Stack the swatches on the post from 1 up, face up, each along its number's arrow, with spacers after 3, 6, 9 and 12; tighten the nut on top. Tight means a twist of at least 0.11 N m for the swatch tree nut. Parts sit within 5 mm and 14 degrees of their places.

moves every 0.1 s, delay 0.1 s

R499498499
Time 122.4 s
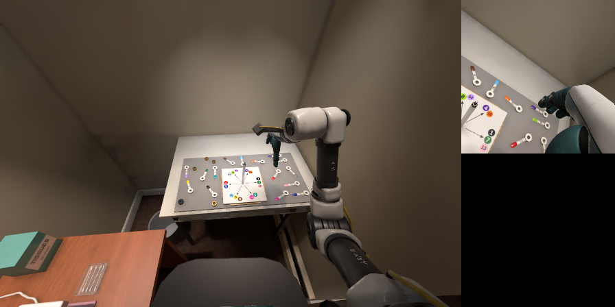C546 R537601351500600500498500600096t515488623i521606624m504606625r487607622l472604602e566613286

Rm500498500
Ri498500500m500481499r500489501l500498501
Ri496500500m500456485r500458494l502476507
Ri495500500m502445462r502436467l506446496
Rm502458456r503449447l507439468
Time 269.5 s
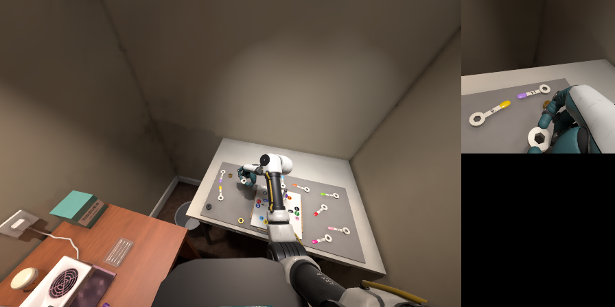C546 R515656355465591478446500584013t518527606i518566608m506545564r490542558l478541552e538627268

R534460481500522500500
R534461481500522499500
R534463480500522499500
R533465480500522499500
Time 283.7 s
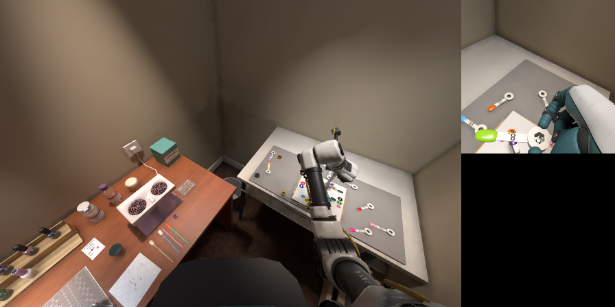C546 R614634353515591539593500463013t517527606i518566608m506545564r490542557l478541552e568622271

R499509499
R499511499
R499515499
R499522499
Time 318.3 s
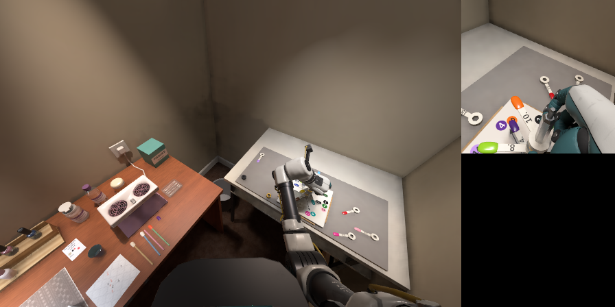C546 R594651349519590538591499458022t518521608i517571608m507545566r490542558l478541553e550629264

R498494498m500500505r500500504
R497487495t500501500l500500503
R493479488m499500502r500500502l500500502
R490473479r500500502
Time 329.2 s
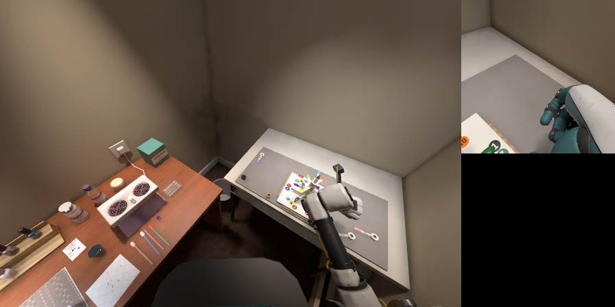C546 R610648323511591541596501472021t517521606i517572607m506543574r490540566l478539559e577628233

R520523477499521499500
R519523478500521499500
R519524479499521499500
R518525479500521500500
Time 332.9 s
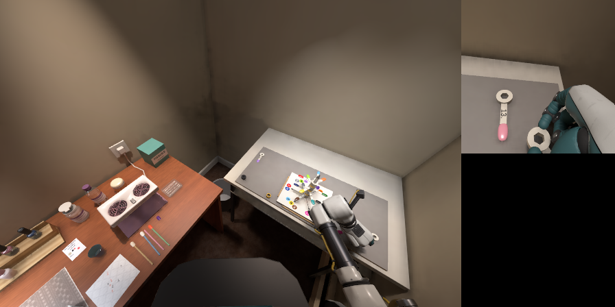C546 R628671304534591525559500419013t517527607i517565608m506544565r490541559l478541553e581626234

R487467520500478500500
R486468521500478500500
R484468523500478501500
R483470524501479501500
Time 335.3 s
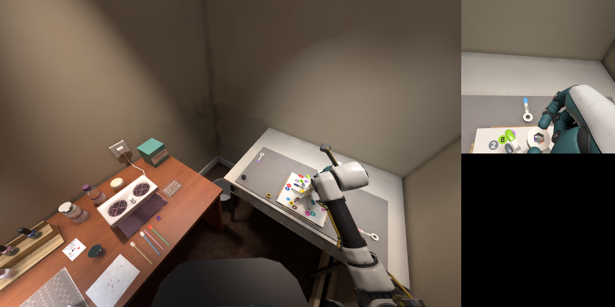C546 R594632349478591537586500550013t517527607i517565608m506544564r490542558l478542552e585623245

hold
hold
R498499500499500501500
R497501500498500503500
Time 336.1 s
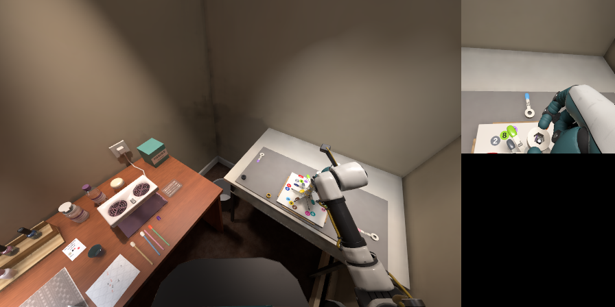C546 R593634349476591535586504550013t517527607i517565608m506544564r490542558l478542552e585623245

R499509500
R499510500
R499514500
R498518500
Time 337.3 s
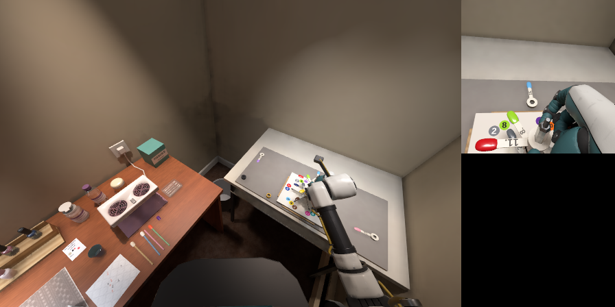C546 R593647349476590535586504550018t517524607i517568608m506544564r490542558l478542552e580626241

Rt500500499i500502500m500500506r500499506l500499504
R500495499t500503499i500498500m500500506r500499506l501498505
R501488496t501505498i501495499m500500502r500499503l501499501
R505479489501500498500t500501500i500499500m500500503r500500503l501499502
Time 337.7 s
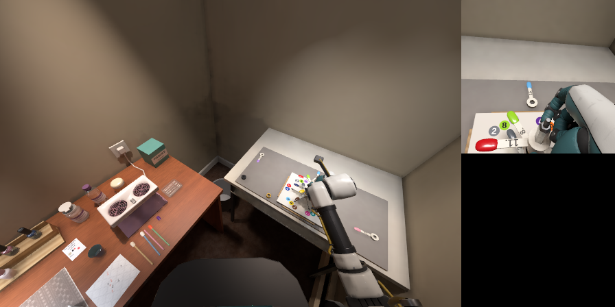C546 R593647349476590535586504550021t516522606i517572607m506544571r490541563l478540557e580626241

R510473480501500497500t500503500i500498500m500500499r501500500l500501500
R505475470500497494500t500498501i500500501m500500502r500500502l500500501
R490484462498492491500t500501499i500497499m500500499r500500499l500500499
R472495464497486490500t500499500i500500501m500500502r500500501l500500501
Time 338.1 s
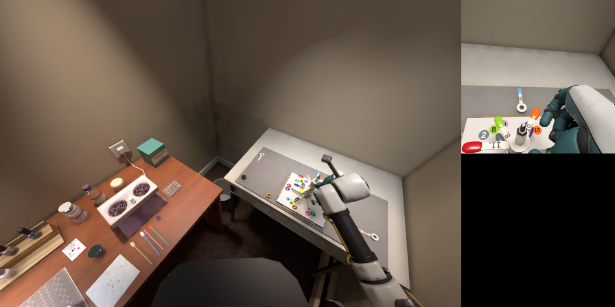C546 R596639342479591536586500551017t517525606i517569607m506544573r490540565l479539558e591619235

R458503475497482492500i500501500m500500501
R451508489497480496500t500500501
R450513501498479499500
R453516510499479501500
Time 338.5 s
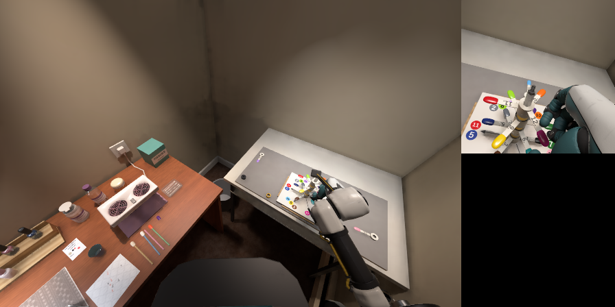C545 R583639332482594529573493568017t517524606i517569607m506544574r490540566l478539559e583624226

R455520515499479502500
R456523519499479502500
R457525521499479502500
R458527523499478503500
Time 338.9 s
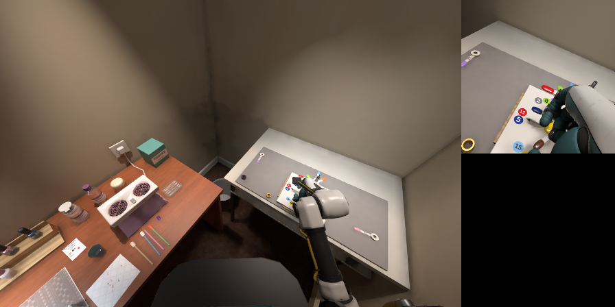C546 R566646336474594521552495585017t517525607i517570607m506544574r490540566l478539559e564632230

R461529524499478503500
R466532523499479503500
R473536521499480503500
R481537517499481504500
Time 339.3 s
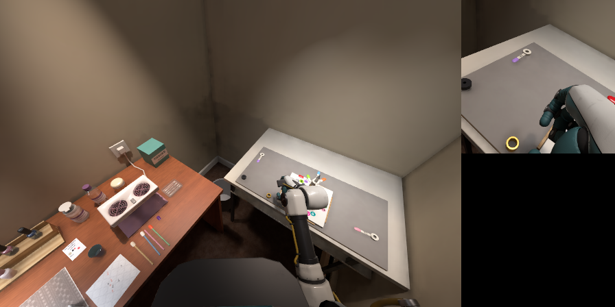C546 R551658344466594511526498597017t517525607i517570607m506544574r490540566l478539559e553634238

R490537513500483505500
R498531508500486504500
R502525504500489503500
R503516501500493502500
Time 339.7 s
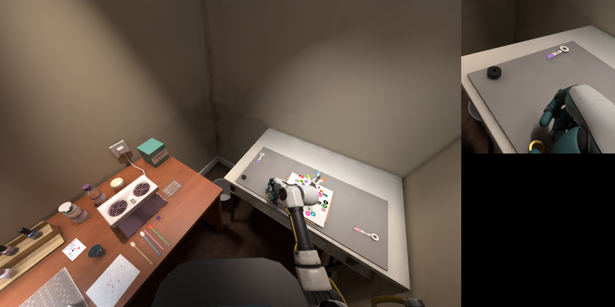C546 R546672349460592501503500600017t517525607i517570607m506544574r490540566l478539559e556633245

hold
hold
hold
hold
R500504500
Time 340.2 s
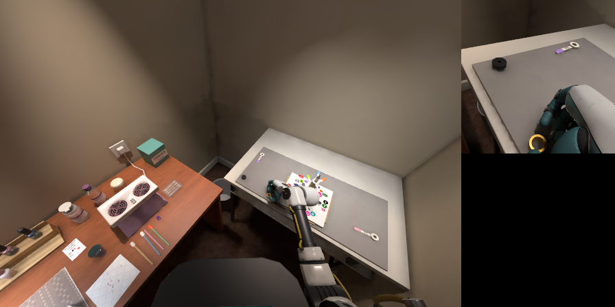C546 R546676349458591499497500600017t517525607i517570607m506544574r490540566l478539559e558633246

R500508500
R500511500
R499510500t501505500i501495501
R499508500500501500500
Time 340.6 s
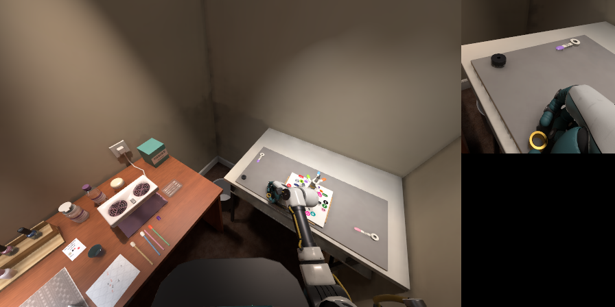C546 R547679349458591499497500600017t517525607i517570607m506544574r490540566l478539559e558633246

R499504499
Ri500494500
Rt500501500i500494500
Rt500499500i500499499
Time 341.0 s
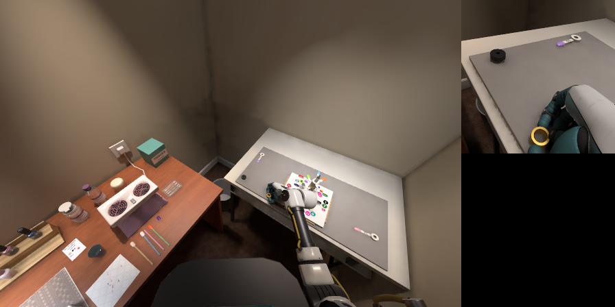C546 R547681349458591499498500600010t518529607i518564608m506544574r490540566l478539559e558633246

Rt500500499i501498498m500500499r500500499
Rt500502498i501497498m500500497r500500497l500500497
R499499500l501500497
Rt500504499i500496499m500500497r500500497
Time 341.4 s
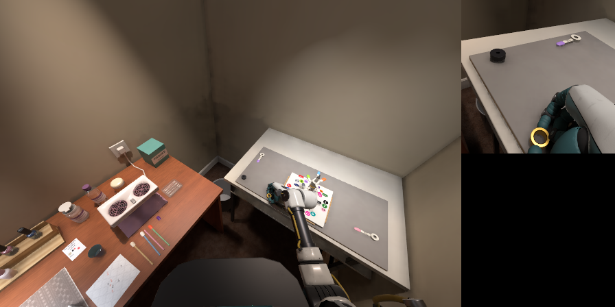C546 R547682349458591499498500600009t518529606i518562608m506544573r490540565l478539559e558633246

Rm500500497r500500497l501501498
R499498500t500502499i500497499m500500497l500500498
R499495500t500501499m500500497r500501497l500500498
R499490500l500500499
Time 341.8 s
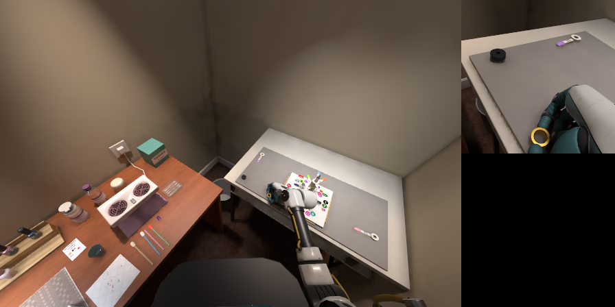C546 R547681349458591499498500600008t518530606i518562608m506544569r490540561l479540555e558633246

R500483500r499501499
R499477500500501500500
R499471502500507499500
R498468504499513499500
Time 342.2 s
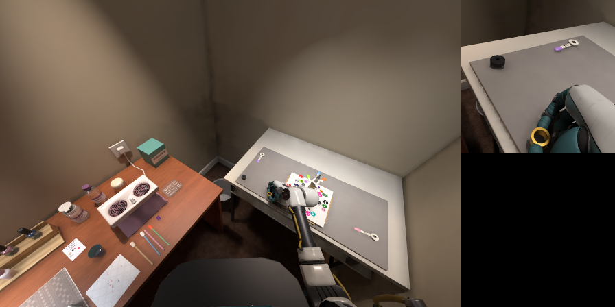C546 R547676349458591499498500600008t518530606i518562608m506544567r490541560l479540554e558633246

R502466504499519498500
R506464504499521498500
R512464503500522498500
R516464503500522499500
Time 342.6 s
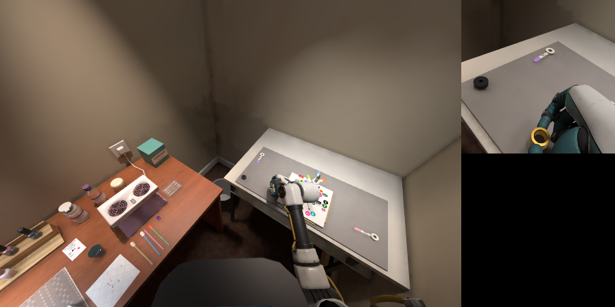C546 R548664351460592507519501598008t518530606i518562608m506544567r490541560l479540554e553634245

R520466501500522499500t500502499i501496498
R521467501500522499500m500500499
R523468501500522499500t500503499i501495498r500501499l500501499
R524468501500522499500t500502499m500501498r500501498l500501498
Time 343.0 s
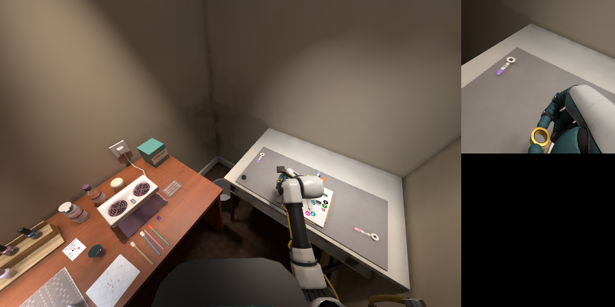C546 R555652352465592518547500588008t518530606i518562608m506544567r490541560l479540554e551634246

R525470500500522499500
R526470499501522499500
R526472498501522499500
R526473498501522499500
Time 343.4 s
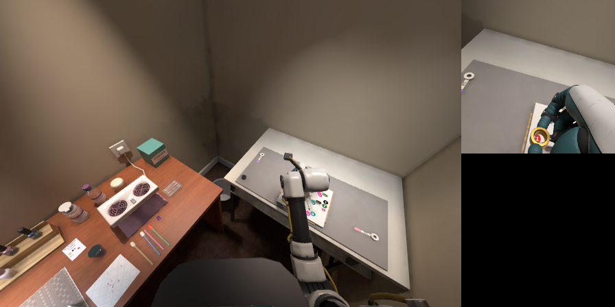C546 R566640353472592528571500571008t518530606i518562608m506545565r490542558l478541553e552633250

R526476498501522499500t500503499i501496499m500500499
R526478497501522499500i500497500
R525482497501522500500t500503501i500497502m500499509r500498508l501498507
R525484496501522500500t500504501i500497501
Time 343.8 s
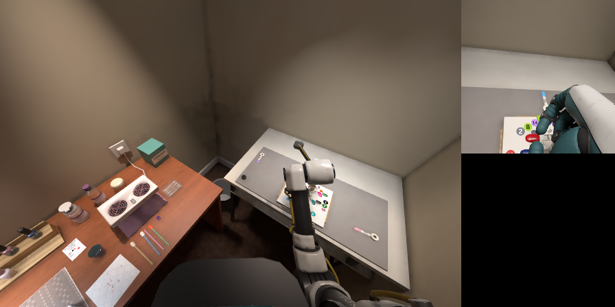C546 R576631352483592536588498547002t518533605i519557606m506545564r490542558l478541553e554631256

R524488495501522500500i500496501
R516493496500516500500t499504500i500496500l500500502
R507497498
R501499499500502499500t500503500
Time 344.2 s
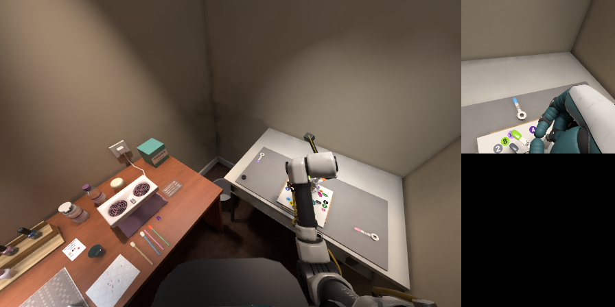C546 R586627351492591541598498522000t518537606i519553608m507543574r490540566l479539559e556630260

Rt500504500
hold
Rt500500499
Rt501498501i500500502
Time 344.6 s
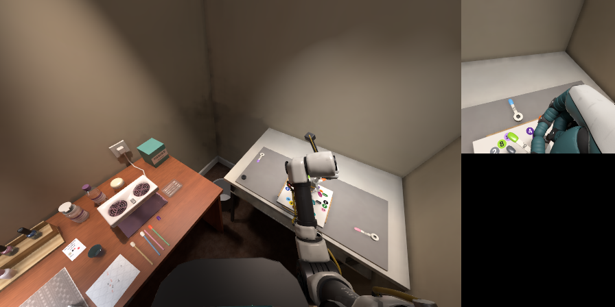C546 R586627351494591541598497520000t517540607i519552609m507544574r490540566l479539560e556630260

Rt501490509i498511511
Rt501475517i495531517
Rt499460516i496546513
Rt497460508i498540504
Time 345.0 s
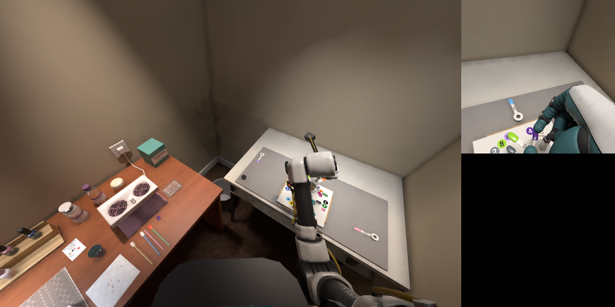C546 R586627351494591541598497520020t518523620i515573624m506544574r490540566l479539560e556630260

Rt499473500i501522498
Rt498487498i501508498
hold
hold
R495493499501504502500t500510501i500495501
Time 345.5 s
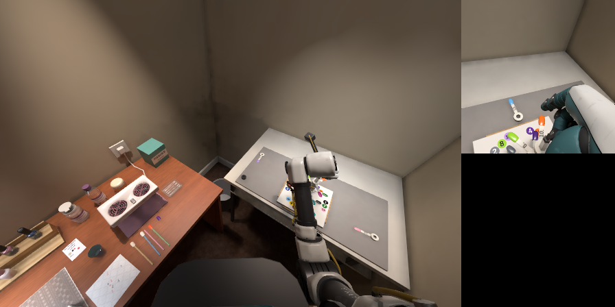C546 R586627351494591541598498520071t515488623i515604624m506544574r490540566l479539560e556630260

R491488498503508505500t500511501i500488501
R487484498504512508500t500514501i500488501
R486484498505514509500t500512500i500492499
R486486498505516510500t500512500i500491499
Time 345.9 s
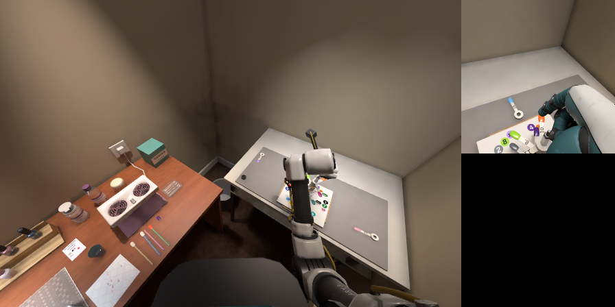C546 R584624350492589544599502512054t515499624i515592626m506544574r490540566l479539560e553629263

R487489497505517511500t500513500i500489500
R489493496505518511500t500512500i500488500
R490496496506518511500t500501500i500498500
R491499497506518510500t500505499i500494499m500500498r500500498l500500498
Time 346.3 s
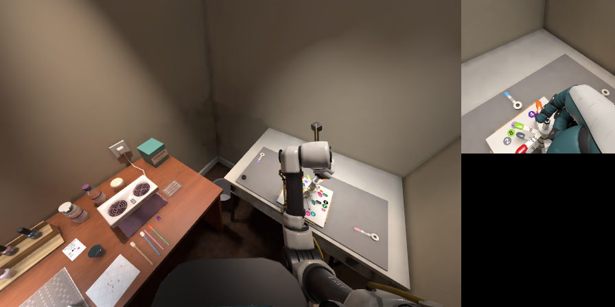C546 R579620350491585552598517490032t515515625i515580626m506544574r490540566l479539560e546628268

R491501497506518510500t500502500i500495500m500500501r500500501l501500500
R492505498506518509500i500495500m500500501r500500501
R493509498506519508500i500499500r500500501l500500501
R495514498505520507500t500506499i500494499m500500498r500500498l500500499
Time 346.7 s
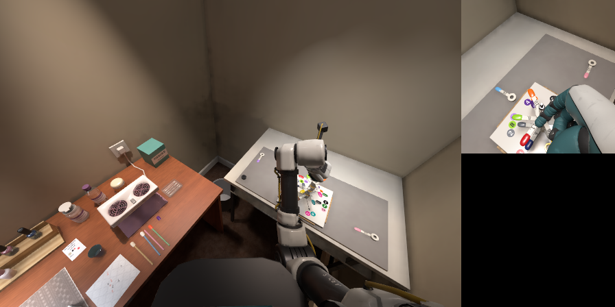C546 R577620349494579561590531470026t515518624i515575625m506544574r490540566l479539559e542627269

R496517498503520506500t500502500i500498500m499500500r500500499l500500499
R498522497501521504500t500506499i500494499m500500498r500500498l500500498
R499527495498521501500t500498501i500503501m500500501r500500501l500500501
R501532491494520498500t500498500
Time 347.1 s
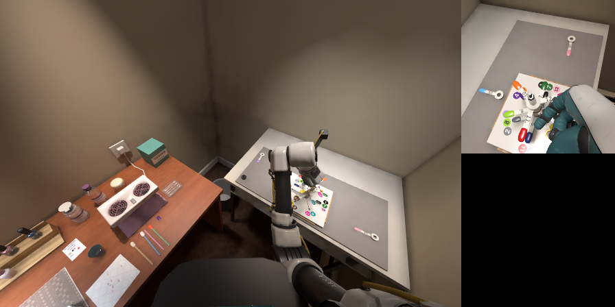C546 R576627349504576565576539449021t515521624i515571625m506543573r490540565l479539558e538627268

R501537488491519496500
R501541484489517494500
R500544482488516493500
R494548486486514492500
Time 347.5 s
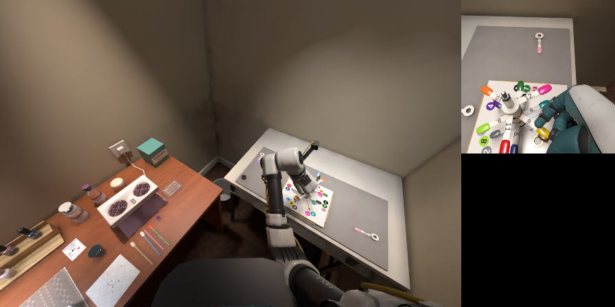C546 R577642345523581553562530427024t515520624i515574626m506544574r490540566l478539560e536628267

R489548492486512492500
R487540499488510492500
R490528502490508492500
R493517503493505494500
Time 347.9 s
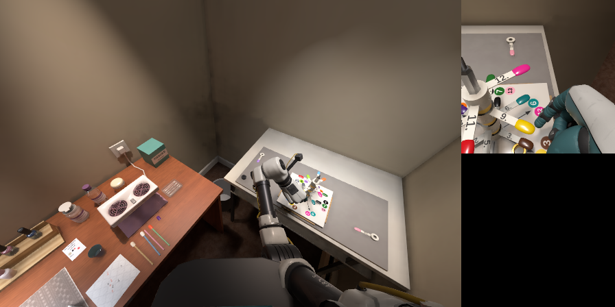C546 R575660340540586533551510414024t515520624i515574626m506544574r490540566l478539560e533627269

R496510501495503496500
R498504500498501498500
hold
hold
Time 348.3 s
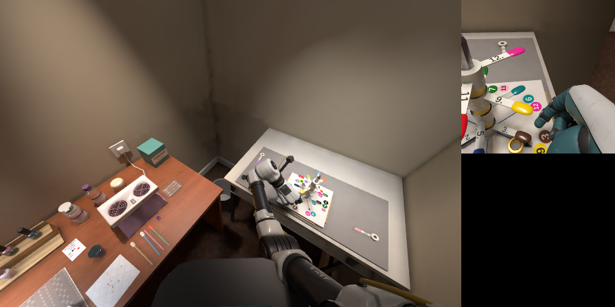C546 R574665341547585524546500411024t515520624i515574626m506544574r490540566l478539560e532624274

hold
R503505502
R508512504
R511515505
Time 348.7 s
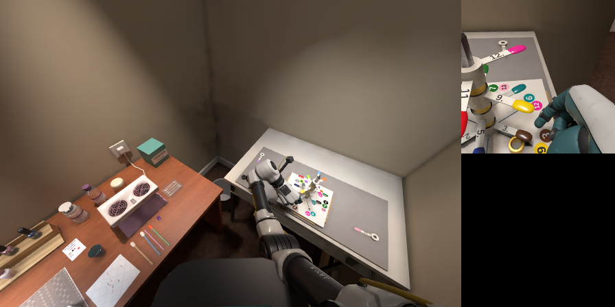C546 R575667341547585525546500411024t515520624i515574626m506544574r490540566l478539560e532624274

R511514505
R509512504
R506509503
R503504501
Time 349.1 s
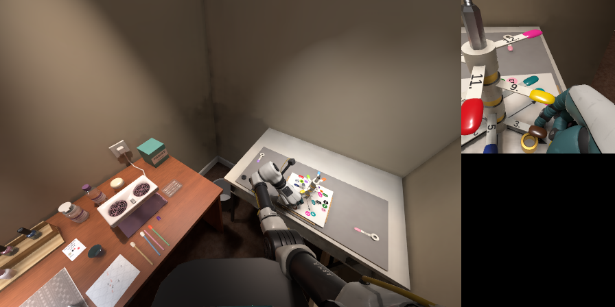C546 R579673343547585524546500411024t515520624i515574626m506544574r490540566l478539560e535623277

hold
hold
Rt500505500i500494499
Ri500494500
R499500499
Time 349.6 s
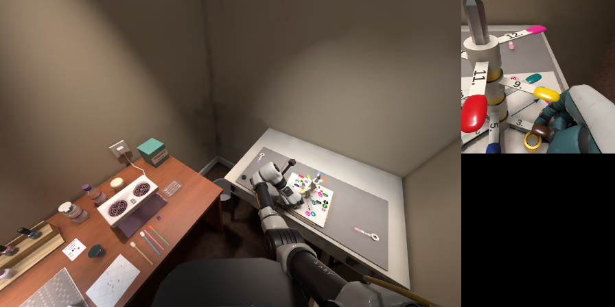C546 R580673344547585525546500411024t515520624i515574626m506544574r490540566l478539560e536622278

Rt499504500i499496500
Rt499504500i500495500
R499500500i500494500
Rt499504500i500494500
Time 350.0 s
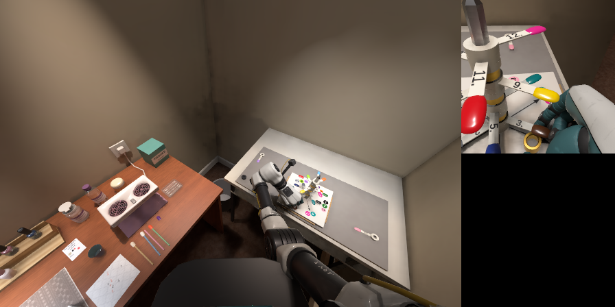C546 R580673344547585525546500411016t516525624i515568626m506544574r490540566l478539560e536622278

Rt499504500i500493499
Rt499504500i500493499
Rt500504500i501493500
Rt500502499i501497499
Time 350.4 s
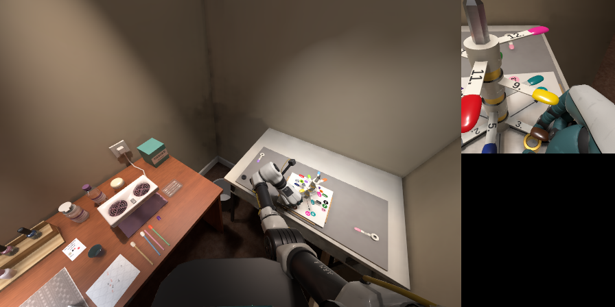C546 R580673344547585525546500411009t516528625i515562626m506544574r490540566l478539560e536622278

Rt500507498i501493497m500500498r500501498l500500498
Rm500500497r500500497l501500497
Rt500508498i501493498
Rm500500497r500500497l501501497
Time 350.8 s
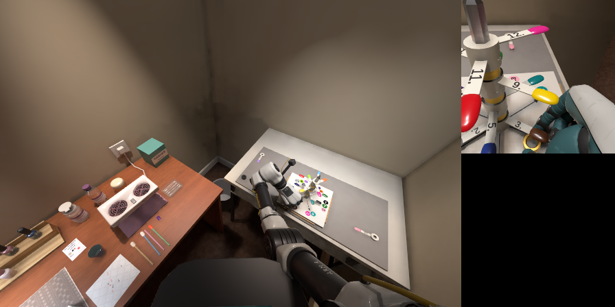C546 R580674344547585525547500411009t516529624i516561625m506544572r490541564l478539558e536622278

hold
Rm500500497r500500497l500500498
Rm500500497r500500497l500500498
hold
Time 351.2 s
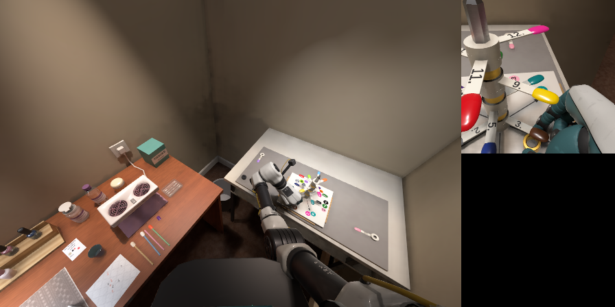C546 R580674344547585525547500411008t516529624i516561625m506544569r490540561l479540555e536622278

Rm500500497r500501498l500501498
R498500498
R496500495
R492499493m500501499r500501499l500501499
R488499491
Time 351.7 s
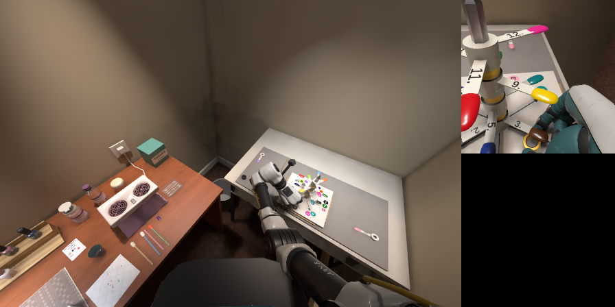C546 R579674344547585525547500411009t516529624i516561625m507544565r490541558l478541553e536622277

R484499491
R482499491
R484497492
R487494494
